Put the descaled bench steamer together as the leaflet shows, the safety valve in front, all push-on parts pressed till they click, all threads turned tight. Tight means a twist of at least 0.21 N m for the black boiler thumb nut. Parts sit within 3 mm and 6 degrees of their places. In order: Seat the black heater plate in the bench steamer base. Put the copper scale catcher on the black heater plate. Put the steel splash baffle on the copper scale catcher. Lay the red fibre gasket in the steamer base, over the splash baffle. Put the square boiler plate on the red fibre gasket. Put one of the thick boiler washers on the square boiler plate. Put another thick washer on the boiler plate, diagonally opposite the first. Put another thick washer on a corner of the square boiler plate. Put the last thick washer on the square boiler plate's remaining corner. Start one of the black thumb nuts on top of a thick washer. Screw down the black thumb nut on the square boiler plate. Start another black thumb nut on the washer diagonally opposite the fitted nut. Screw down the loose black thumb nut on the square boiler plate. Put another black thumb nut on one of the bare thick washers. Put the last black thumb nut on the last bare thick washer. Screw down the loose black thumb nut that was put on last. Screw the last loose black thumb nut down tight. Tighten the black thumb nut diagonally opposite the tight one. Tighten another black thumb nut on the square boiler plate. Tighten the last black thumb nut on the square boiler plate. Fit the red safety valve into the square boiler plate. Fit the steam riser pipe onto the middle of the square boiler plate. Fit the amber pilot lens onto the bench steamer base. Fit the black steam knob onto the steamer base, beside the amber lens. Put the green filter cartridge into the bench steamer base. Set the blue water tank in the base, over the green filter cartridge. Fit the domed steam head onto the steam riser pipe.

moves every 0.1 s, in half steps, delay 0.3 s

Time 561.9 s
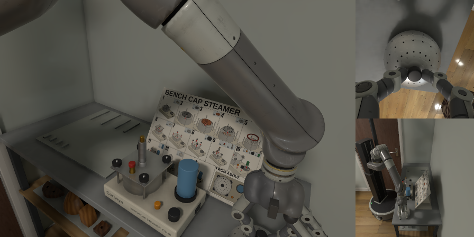C527 R557612330507600497592493462022t500476676i530623659m500521678r470622660e472486328

Rt500531485i500492506m500456475r500493505
Ri500492506r500495504
R500492500i500492505r500497502
R500486500i500492505r500499501
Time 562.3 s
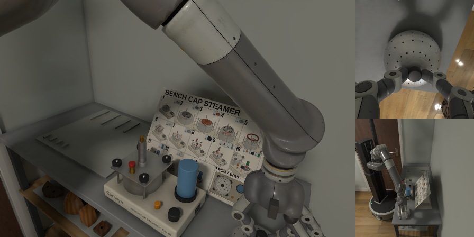C527 R558612330507600497592493462018t500478675i530617663m500520677r470613667e472487328

R500482500i500492505
R499480502i500492505r500498501
R500474500i500492504
R500474500i500492504r500498501
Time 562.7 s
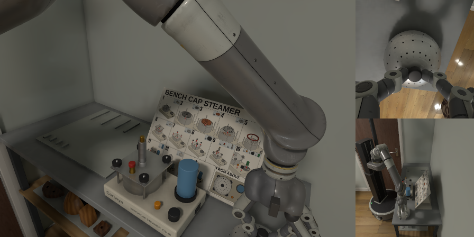C527 R558610330507600497592493462018t500478675i530607669m500520677r470609669e471485328

R500484500i500493504r500496502
hold
Ri500497502r500495503
Rr500495502
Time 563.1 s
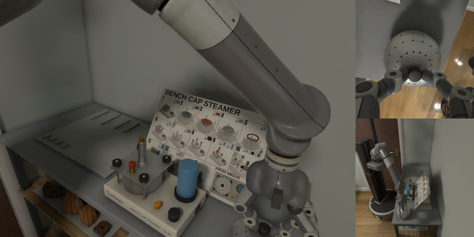C527 R558606330507600497592493462018t500478675i530598674m500520677r470606671e470483329

R498496499
R500484500
R500468500r500495502
R500450500
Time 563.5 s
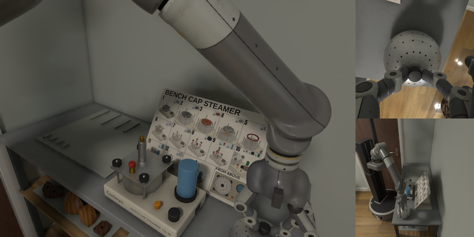C527 R558605330507600497592493462018t500478675i530595676m500520677r470599674e470483329

R496436502
R486424509
R473416519
R454414532
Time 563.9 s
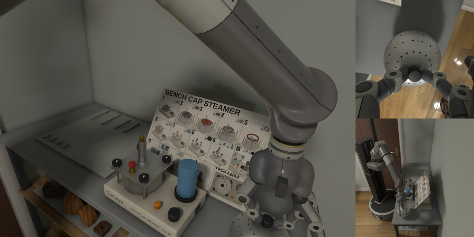C527 R557596330507600497592493462018t500478675i530595676m500520677r470595676e467478329

R436416543500498503500
R424424551e431432512
R417432556e426436512
R412442559e425440517
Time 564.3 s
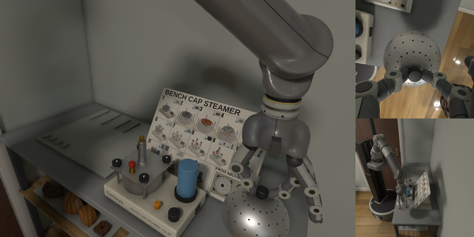C527 R548577336507600498592493462018t500478675i530595676m500520677r470595676e455464332

R409448562e423446515
R407454562
R405458561
R405462563
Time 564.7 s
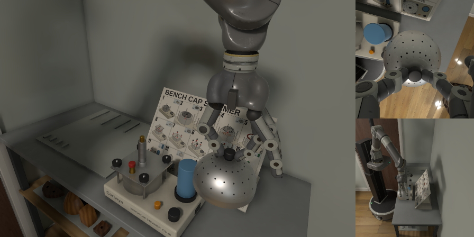C527 R529564349507600498592492463018t500478675i530595676m500520677r470595676e438450335

R404468565
R404472565
R405476563
R412484559
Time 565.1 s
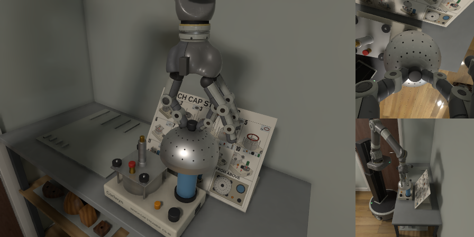C527 R509556363507600497592493462018t500478675i530595676m500520677r470595676e421441337

R423492552
R436502543
R450510533
R472520520
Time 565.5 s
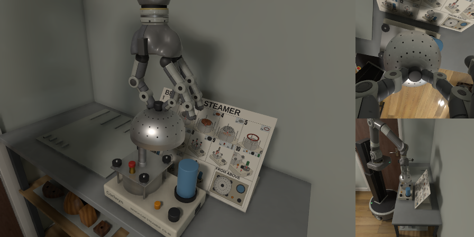C527 R490552375507600497592493462018t500478675i530595676m500520677r470595676e407437337

R489524509
R499516502
hold
R498498499
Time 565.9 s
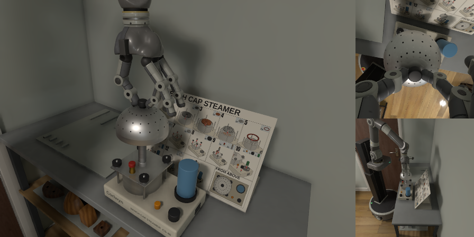C527 R483556380506600497592493463018t500478675i530595676m500520677r470595676e406437338

hold
R500500500
R500504500
R500508500
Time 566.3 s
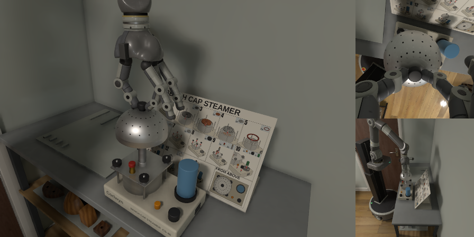C527 R482557380506600497592494463018t500478675i530595676m500520677r470595676e406437338

R500508500
R500506500
R500504500
R500504500
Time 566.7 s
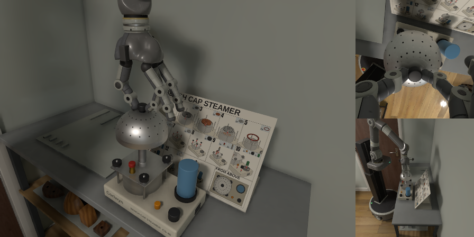C527 R483558380506600497593494463018t500478675i530595676m500520677r470595676e407437338

R500506500
R500508500
hold
hold
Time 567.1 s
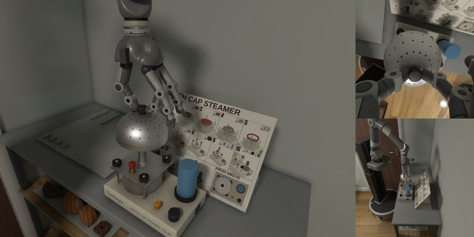C527 R483560380506600497593494463018t500478675i530595676m500520677r470595676e408437338

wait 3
R498508499
R498516499
R500520500
R500518500
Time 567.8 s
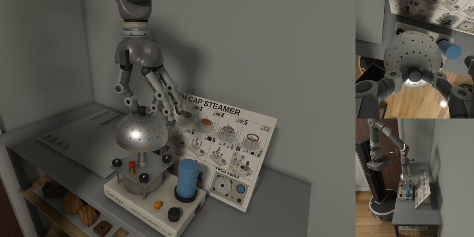C527 R483560380506600497593493463018t500479675i530595676m500520677r470595676e408437339

R500520500
R498520499
R498514499
hold
